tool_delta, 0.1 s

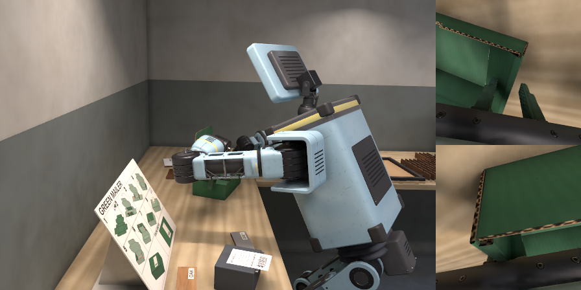R 43 607 1702, -49 85 19, -34 2 -94, 9. L -11 565 1472, -15 95 29, -33 23 -92, 39. Base. Camera 631, 1 25 97, 100 -3 0

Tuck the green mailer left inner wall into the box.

R503499505501499499491 L500495508499494499495 B500500500
